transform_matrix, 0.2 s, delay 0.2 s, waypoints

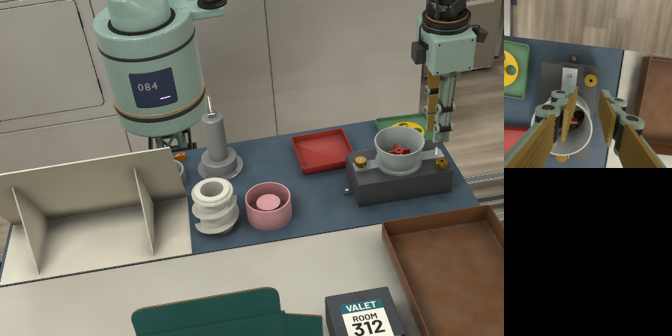R 716 632 179, 1 1 -100, 100 -3 1, 34. Camera 1817 169 1037, -78 4 -63, 13 99 -10
matrix: 0.028 1.000 0.008 0.716 1.000 -0.028 0.008 0.632 0.008 0.008 -1.000 0.179; gripper: 0.034

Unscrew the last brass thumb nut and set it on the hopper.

matrix: 0.222 0.975 -0.004 0.692 0.975 -0.222 0.003 0.534 0.002 -0.004 -1.000 0.189
